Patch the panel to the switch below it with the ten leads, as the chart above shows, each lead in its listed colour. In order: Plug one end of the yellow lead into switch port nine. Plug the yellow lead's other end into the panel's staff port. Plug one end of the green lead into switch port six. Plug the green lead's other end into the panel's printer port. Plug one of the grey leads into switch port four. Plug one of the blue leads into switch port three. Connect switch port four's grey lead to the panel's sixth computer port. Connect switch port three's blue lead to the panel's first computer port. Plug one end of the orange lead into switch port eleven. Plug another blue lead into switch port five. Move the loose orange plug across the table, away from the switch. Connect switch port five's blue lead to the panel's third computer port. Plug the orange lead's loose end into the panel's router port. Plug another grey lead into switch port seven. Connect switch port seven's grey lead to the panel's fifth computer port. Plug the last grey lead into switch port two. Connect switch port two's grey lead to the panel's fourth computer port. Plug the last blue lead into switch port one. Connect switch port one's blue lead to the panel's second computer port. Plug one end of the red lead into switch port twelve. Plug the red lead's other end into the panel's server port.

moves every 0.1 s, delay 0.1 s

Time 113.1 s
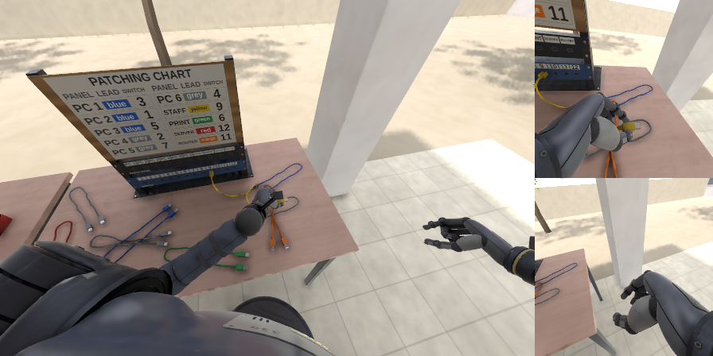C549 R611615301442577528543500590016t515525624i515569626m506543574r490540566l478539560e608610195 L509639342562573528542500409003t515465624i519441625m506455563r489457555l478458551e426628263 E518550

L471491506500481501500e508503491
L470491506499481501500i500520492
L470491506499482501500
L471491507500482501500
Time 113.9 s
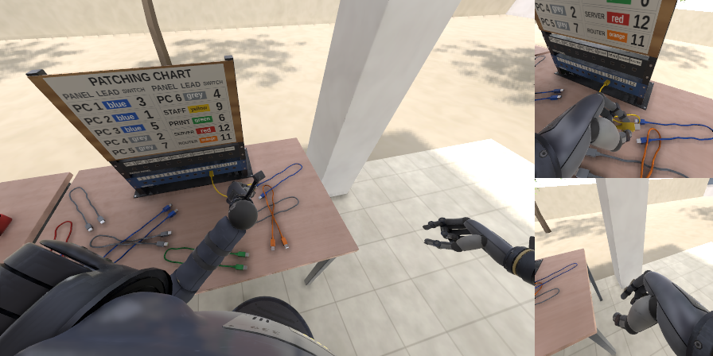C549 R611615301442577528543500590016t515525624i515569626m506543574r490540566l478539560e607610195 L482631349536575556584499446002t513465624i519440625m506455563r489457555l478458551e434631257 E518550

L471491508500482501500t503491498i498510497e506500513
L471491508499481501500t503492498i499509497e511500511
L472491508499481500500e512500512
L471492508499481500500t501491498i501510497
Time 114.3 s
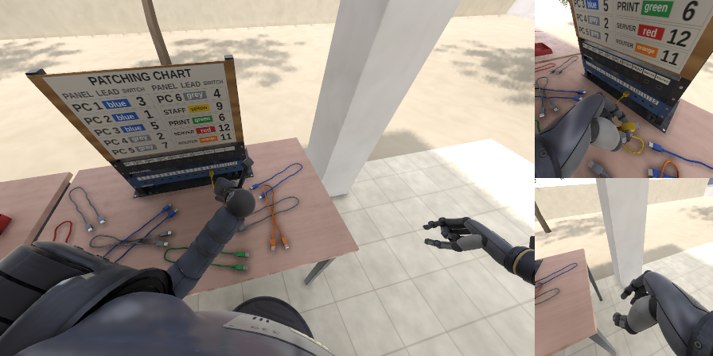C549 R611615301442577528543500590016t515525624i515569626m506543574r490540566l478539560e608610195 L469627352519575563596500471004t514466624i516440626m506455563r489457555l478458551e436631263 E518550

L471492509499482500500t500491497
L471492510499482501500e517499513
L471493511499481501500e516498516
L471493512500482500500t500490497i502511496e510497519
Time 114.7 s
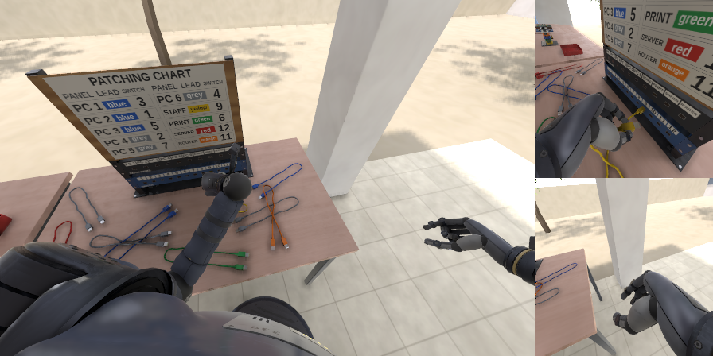C549 R611615301442577528543500590016t515525624i515569626m506543574r490540566l478539560e608610195 L455623356501576565600500499004t514466624i516440626m506455563r489457555l478458551e442630269 E518550

L468494515500484500500t500491498i502510497e502495520
L466496518500487500500e497494520
L469500522500493500500t500491497
L475504523
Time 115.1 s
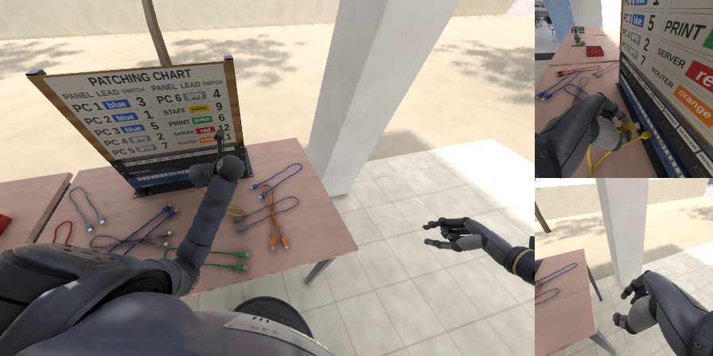C549 R611615301442577528543500590016t515525624i515569626m506543574r490540566l478539560e607610195 L441621362486576563597500523004t513466624i517440626m506455563r489457555l478458551e443628277 E518550

L485503519t500490496i501511496
L494501513t500488496i501513495
L499500507t501490497i501511496
L500500503t501491498i501509497
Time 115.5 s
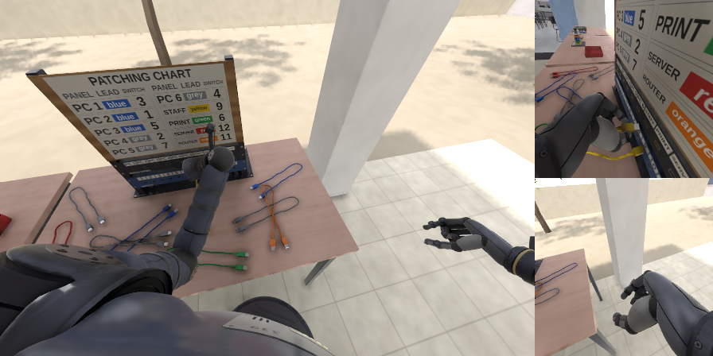C549 R611615301442577528543500590016t515525624i515569626m506543574r490540566l478539560e608610195 L433622370485577562597500525003t511466624i516440625m506455563r489457555l478458551e442627282 E518550

L500500501t502491498
hold
hold
L500500500
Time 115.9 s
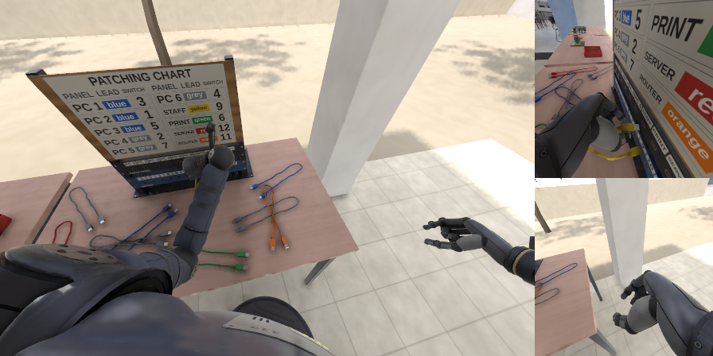C549 R611615301442577528543500590016t515525624i515569626m506543574r490540566l478539560e608610195 L433622371485576563597500524004t511466624i516440625m506455563r489457555l478458551e442627282 E518550

hold
L500499500500498499500
L500498500500494496500
L501498501501491494500
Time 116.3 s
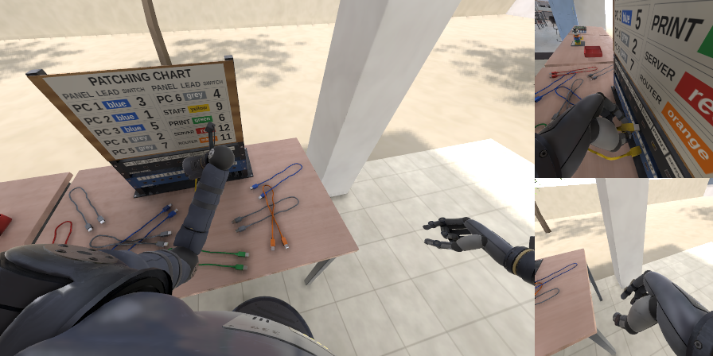C549 R611615301442577528543500590016t515525624i515569626m506543574r490540566l478539560e608610195 L433622371484577562597499526004t511466624i516440625m506455563r489457555l478458551e442626283 E518550

L501498501502490494500
L500498501501493496500
L500498502500497498500
L499499502
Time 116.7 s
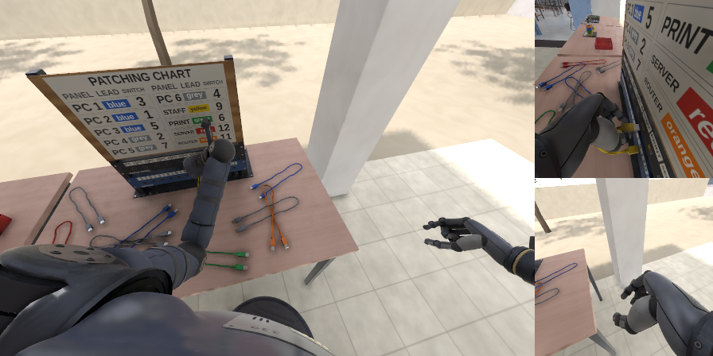C549 R611615301442577528543500590016t515525624i515569626m506543574r490540566l478539560e607610195 L433621372483577562592491537004t511466624i516440625m506455563r489457555l478458551e447625286 E518550

hold
hold
hold
hold
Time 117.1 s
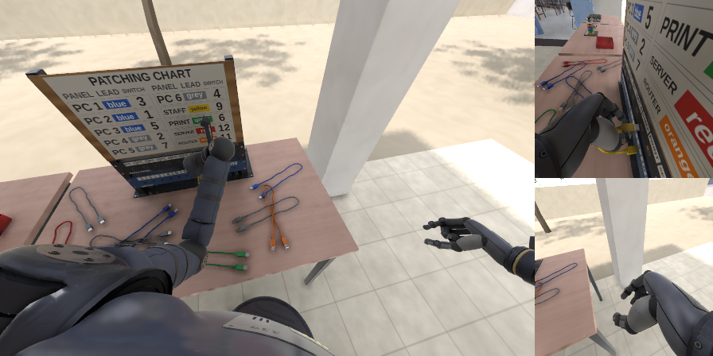C549 R611615301442577528543500590016t515525624i515569626m506543574r490540566l478539560e608610195 L433621372483577562592490538004t511466624i516440625m506455563r489457555l478458551e448625287 E518550

hold
hold
hold
hold
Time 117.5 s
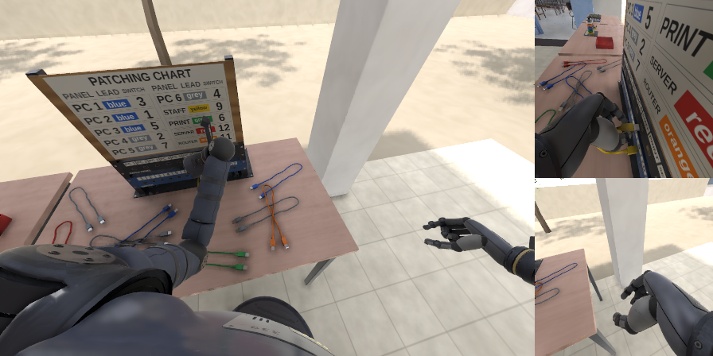C549 R611615301442577528543500590016t515525624i515569626m506543574r490540566l478539560e608610195 L433621372483577562592490538004t511466624i516440625m506455563r489457555l478458551e448625287 E518550

L500500500
hold
L500500500500500499500
L500500500501500498500
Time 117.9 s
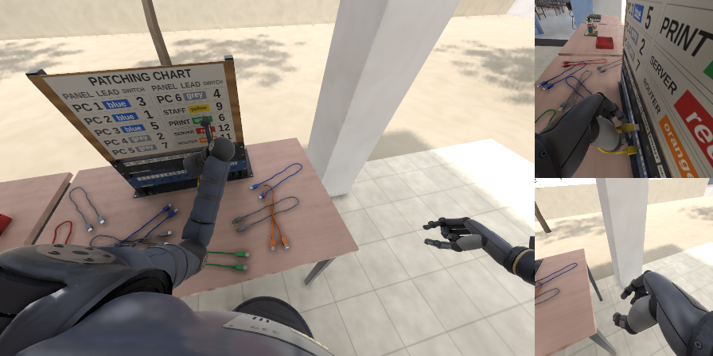C549 R611615301442577528543500590016t515525624i515569626m506543574r490540566l478539560e608610195 L433621372483577562592490538004t511466624i516440625m506455563r489457555l478458551e448625287 E518550

L500499502
L499500505
L499500506
L499500506
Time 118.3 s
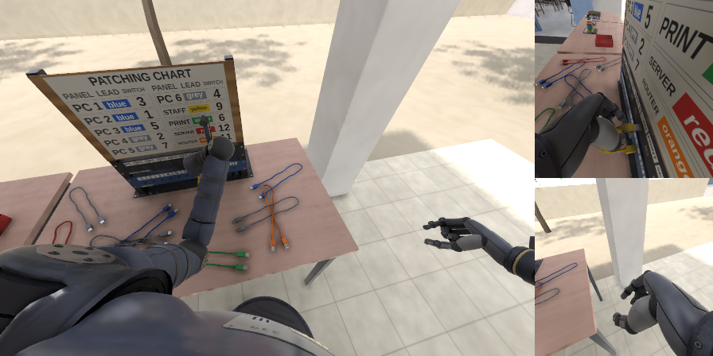C549 R611615301442577528543500590016t515525624i515569626m506543574r490540566l478539560e608610195 L433621373484577562592488538004t511466624i516440625m506455563r489457555l478458551e448625288 E518550

L500500506e498497506
L500500507t502490497
L500500507t503489497i502513496
Lt504487496i503515495
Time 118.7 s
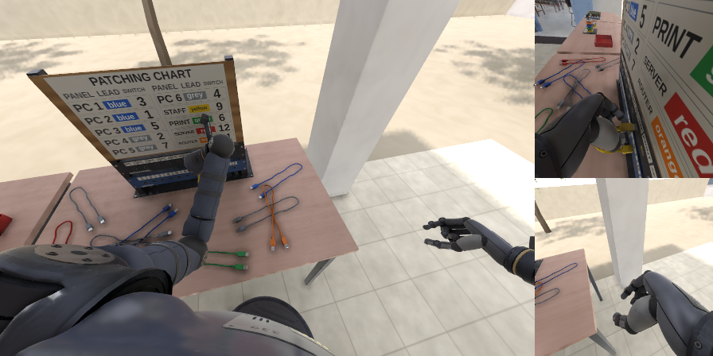C549 R611615301442577528543500590016t515525624i515569626m506543574r490540566l478539560e607610196 L433621376484577562592489538003t510465623i516440625m506455563r489457555l478458551e448624290 E518550

L499501504500500500500t505486496i503518494
Lt505484494i503520492
Lt505482493i503522491
hold
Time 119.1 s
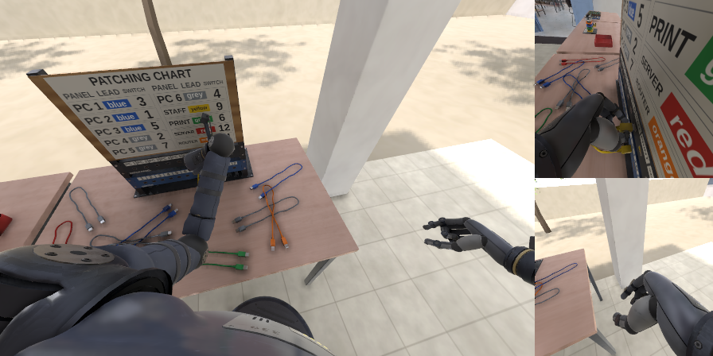C549 R611615301442577528543500590016t515525624i515569626m506543574r490540566l478539560e608610195 L433621376484577562592489538002t509464623i516440625m506455563r489457555l478458551e448624290 E518550

hold
Lt505483494
hold
hold
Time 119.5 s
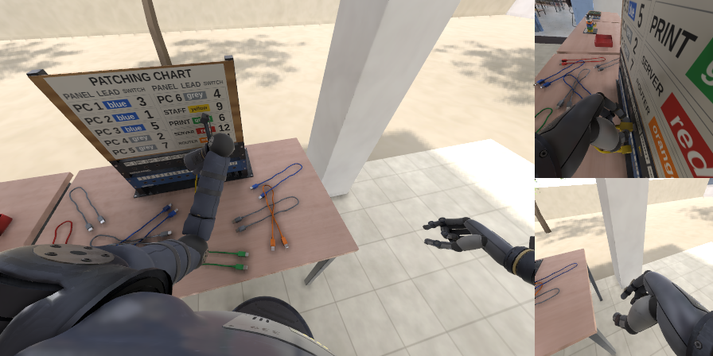C549 R611615301442577528543500590016t515525624i515569626m506543574r490540566l478539560e608610195 L433621376484577562592488539000t510463623i519440626m506455563r489457555l478458551e448624290 E518550

hold
L501500502t504486496i500518493
L501500501t501495499i499507498
Lt500501500i500499500
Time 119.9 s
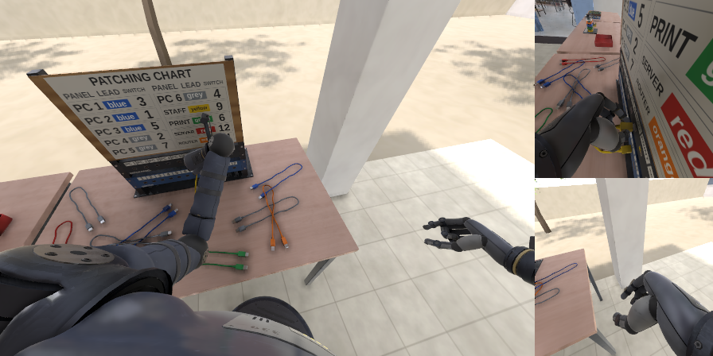C549 R611615301442577528543500590016t515525624i515569626m506543574r490540566l478539560e608610195 L433621376484577562592488539001t510463623i519440626m506455563r489457555l478458551e448624290 E518550

L501501501t500502500i501498500
L502502496500504503500t500503500i501498500
L502503491499508506500t500502500
L501504488499510508500
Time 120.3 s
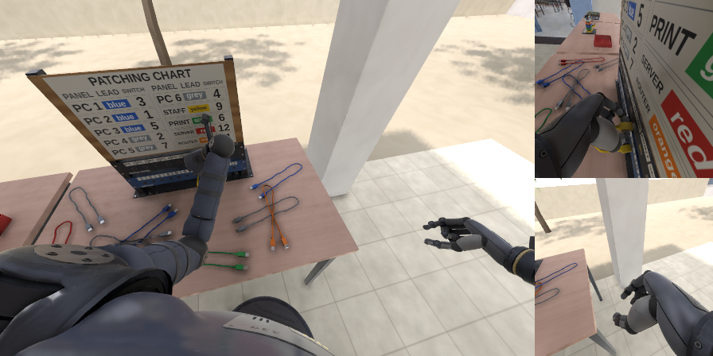C549 R611615301442577528543500590016t515525624i515569626m506543574r490540566l478539560e607610195 L433621375484577562593490536005t510465623i520437626m506455563r489457555l478458551e447624288 E518550

L502504488500509508500m500500501
L501502492500506505500t503502501i498500500m500501505r500501502l500501501
Lt504503501i497500500m500502507r500502506l501502505
Lt504503501m500502508r500502504l501502504
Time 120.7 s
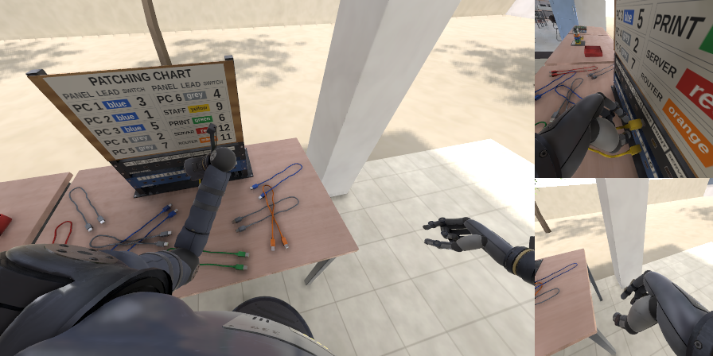C549 R611615301442577528543500590016t515525624i515569626m506543574r490540566l478539560e608610195 L434622371484575564597500524006t510467623i519436626m506456564r489457556l478458551e442627282 E518550

Li498500499m500500506r500502506l501501506
Lm500500502r500501505
Lt501501500m500500502r500501505l500501504
Li499500500m500500502r500500502l500500502
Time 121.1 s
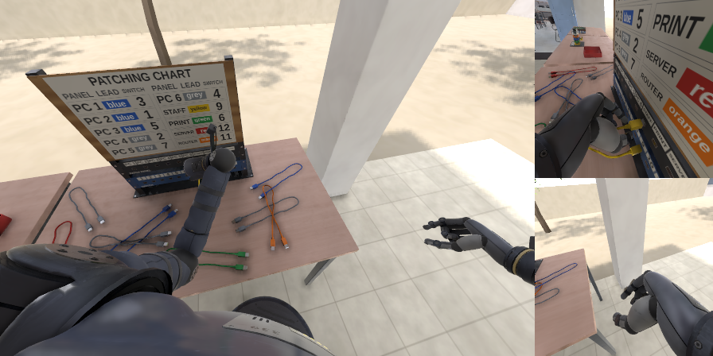C549 R611615301442577528543500590016t515525624i515569626m506543574r490540566l478539560e608610195 L434622371484576564597500524008t514469624i516436625m506457572r490460563l479460557e442627281 E518550

Lr500500501
Lm500499501r500500501
hold
hold
Lt500496500i500505500
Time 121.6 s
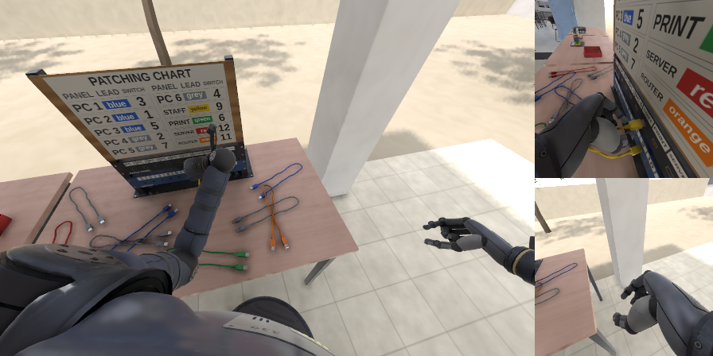C549 R611615301442577528543500590016t515525624i515569626m506543574r490540566l478539560e608610195 L434622371484576564597500524009t515470624i515436625m507457574r490460566l478461559e442627281 E518550

L499500500
Lt500496500i500505500
Lt500496500i501505500
Li501505500
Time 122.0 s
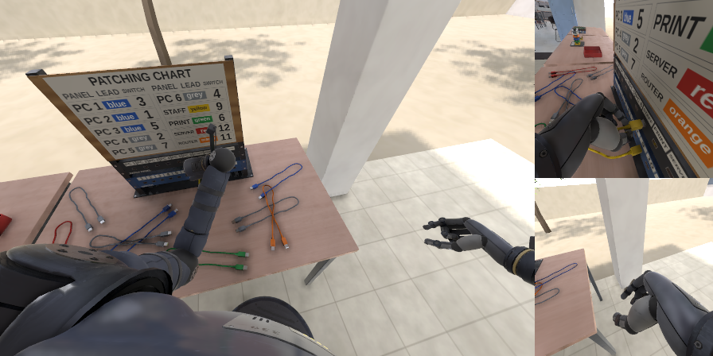C549 R611615301442577528543500590016t515525624i515569626m506543574r490540566l478539560e608610195 L434622371484576564597500524003t515466624i516441626m507456574r490460566l478461559e442627281 E518550

Lt500496500i501505500
Lt500496500i500500499
L500501501t500499500i500501499
L499500504t501491497i502512496m500500499r500500499l501500499
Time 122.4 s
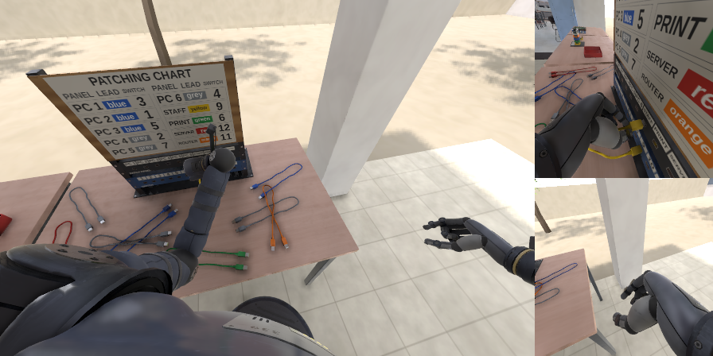C549 R611615301442577528543500590016t515525624i515569626m506543574r490540566l478539560e608610195 L434622371484576564597500524000t515464625i516443626m507456574r490460566l478461559e442627281 E518550

L499500506t502483493i504522492m500500497r500500497l501500497
L500499510t504476489i505528487
L500499515m500500497r500500497
L500500517m500500497r500500497l501500498
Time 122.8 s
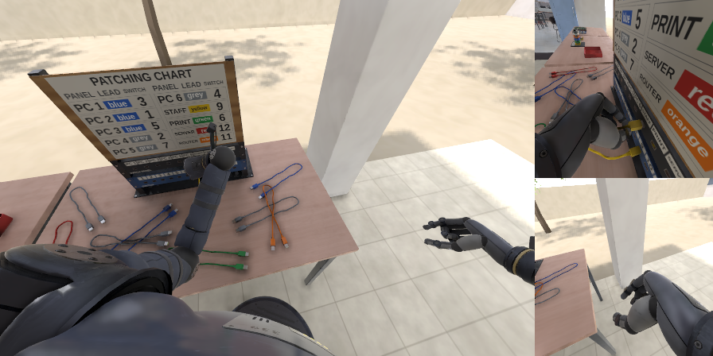C549 R611615302442576528543500590016t515525624i515569626m506543574r490540566l478539560e608610196 L433622373484576563597500525000t513461623i516444626m507456571r490460563l479461557e442627284 E518550

L500501517m500500497l501499498
Lm500500497r500500497l500499498
L499501515
Lm500500497r500499497l500500498
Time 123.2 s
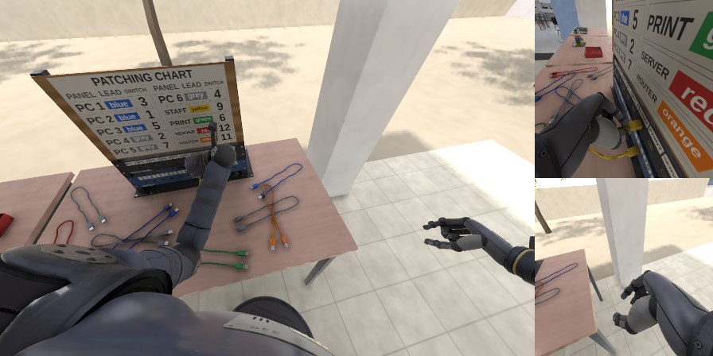C549 R611615302442576528543500590016t515525624i515569626m506543574r490540566l478539560e607610197 L433622375483576562597500526000t513461623i516444626m507456568r490460560l479460554e443626286 E518550

hold
Lm500500497r500499498l500499498
hold
hold
Lm500499498r500499499l500499499
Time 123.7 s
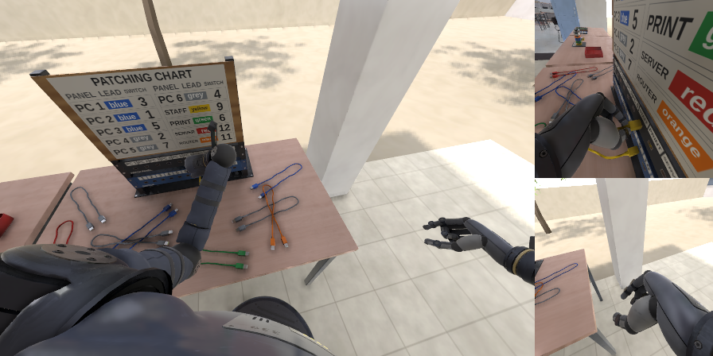C549 R611615302442576528543500590016t515525624i515569626m506543574r490540566l478539560e607610197 L433622375483576562597500526000t513461623i516444626m507456564r490459557l478459552e443626286 E518550

L499501512t504480492i505525489m500499499l500500499
L499501504t503491496i502513494m500500502r500500502l501500501e494501497
L500500497t502507500i500495499m500501507r500501504l501502505e493502494
L501497495t501514501i499487500m500501509r500501508l501502507
L502493493500504500500t500515501i499485500r500501507
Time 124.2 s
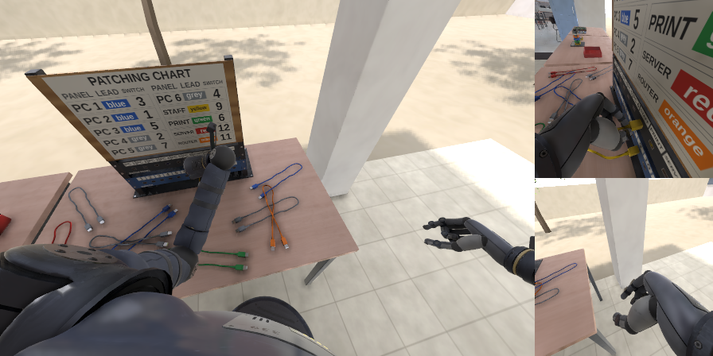C549 R611615301442577528543500590016t515525624i515569626m506543574r490540566l478539560e608610195 L434622372484576563597500525000t515464623i516443625m507456568r490459560l479460554e442626282 E518550

L500490490500511500500t500510501m499500505l500500503
L499488490501517500500t500503500i500496500m499500502l500500502
L498488490501519500500e490505478
R499500501 L499489490501519500500i500501500l500501501e492505478
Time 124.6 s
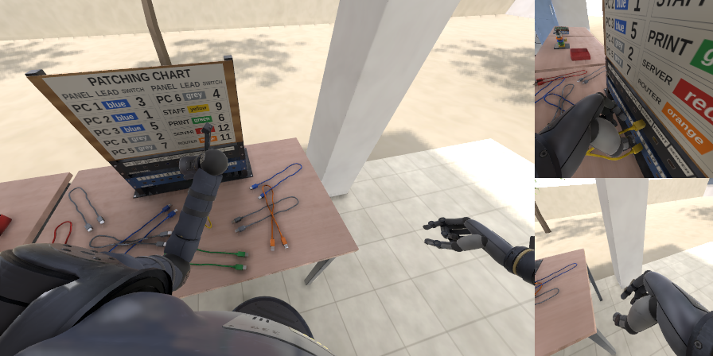C549 R611615301442577528543500590016t515525624i515569626m506543574r490540566l478539560e608610195 L434617369496575566600500507019t515476624i515430625m506456574r490460566l479460559e437627279 E518550

L501489490501519500500e484502481
L502490490501519500500
R500499499 L501492489500519500500
L501494488500519500500
